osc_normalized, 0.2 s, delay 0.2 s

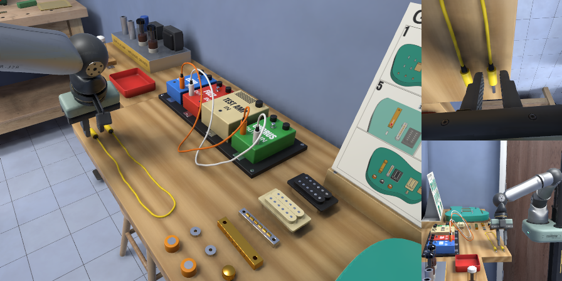R 397 529 30, -1 38 -92, -100 -3 0, 22. Camera 266 -128 458, 46 65 -60, 82 -58 0

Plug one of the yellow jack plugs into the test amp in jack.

[-0.002, 0.008, -0.015, 0.000, 0.000, 0.000, 0.61]
